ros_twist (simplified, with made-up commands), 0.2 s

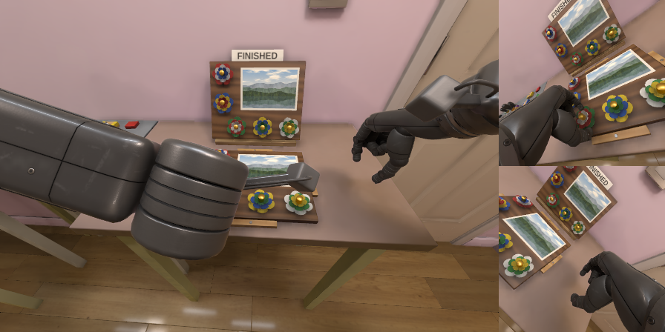R 492 -201 938, 0 0 -100, 97 24 0, 25, tips 15 19 124, 15 75 126, 6 43 74, -10 40 66, -21 39 60. L 452 65 881, 13 3 -99, -97 -22 -14, 25, tips 15 -19 124, 15 -74 125, 6 -44 74, -10 -40 66, -21 -39 60. Base. Head 3 26. Camera 239 3 1169, 73 5 -68, 5 -100 -2

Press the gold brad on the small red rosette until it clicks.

right_twist: {linear: {x: 0.000, y: 0.000, z: 0.000}, angular: {x: 0.00, y: 0.00, z: 0.00}}
right_gripper: {position: 0.025}
right_thumb: {thumb_x: 0.000, thumb_y: 0.000, thumb_z: 0.000}
right_index: {index_x: 0.000, index_y: 0.000, index_z: 0.000}
right_middle: {middle_x: 0.000, middle_y: 0.000, middle_z: 0.000}
right_ring: {ring_x: 0.000, ring_y: 0.000, ring_z: 0.000}
right_little: {little_x: 0.000, little_y: 0.000, little_z: 0.000}
left_twist: {linear: {x: 0.001, y: -0.006, z: 0.000}, angular: {x: 0.01, y: 0.00, z: -0.12}}
left_gripper: {position: 0.025}
left_thumb: {thumb_x: 0.000, thumb_y: 0.000, thumb_z: 0.000}
left_index: {index_x: 0.000, index_y: 0.000, index_z: 0.000}
left_middle: {middle_x: 0.000, middle_y: 0.000, middle_z: 0.000}
left_ring: {ring_x: 0.000, ring_y: 0.000, ring_z: 0.000}
left_little: {little_x: 0.000, little_y: 0.000, little_z: 0.000}
cmd_vel: {linear: {x: 0.000, y: 0.000}, angular: {z: 0.00}}
head: {pan: 0.00, tilt: 0.00}
